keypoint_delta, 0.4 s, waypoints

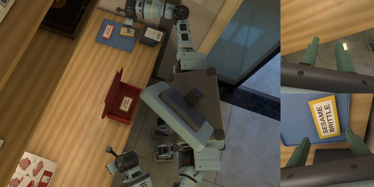R 35 1500 1025, 1 100 0, 17 0 99, 71. L -49 1331 95, -38 93 -1, 75 31 59, 33. Base. Camera 1591, 7 94 34, 100 -7 0

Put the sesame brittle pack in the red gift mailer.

R485562503 L500500500 B500500500
